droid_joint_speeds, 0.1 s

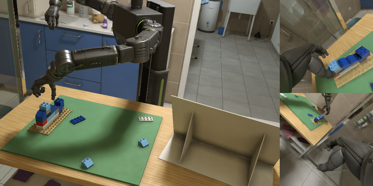R joints 111 77 -93 119 108 -66 -9, 439 -242 267, 0 0 -100, 61 79 0, 53, tips 13 6 104, 20 72 106, 6 72 105, -8 34 55, -18 33 50. L joints 95 51 -102 63 122 -54 -43, 638 321 151, 1 -2 -100, -71 71 -2, 53, tips 12 -6 105, 20 -72 105, 5 -72 105, -8 -34 52, -18 -33 47. Torso joints 702. Base. Camera 863 1365 742, -48 -74 -47, -86 50 9

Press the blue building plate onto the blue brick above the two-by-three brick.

[0.00, -0.01, 0.00, -0.01, 0.00, 0.00, -0.01, 0.34, 0.000, 0.000, 0.000, 0.000, 0.000, 0.000, 0.000, 0.000, 0.000, 0.000, 0.000, 0.000, 0.000, 0.000, 0.000, 0.04, 0.47, -0.04, 0.69, -0.22, 0.14, 0.23, 0.33, 0.000, 0.000, 0.000, 0.000, 0.000, 0.000, 0.000, 0.000, 0.000, 0.000, 0.000, 0.000, 0.000, 0.000, 0.000, 0.000, 0.000, 0.000, 0.00]
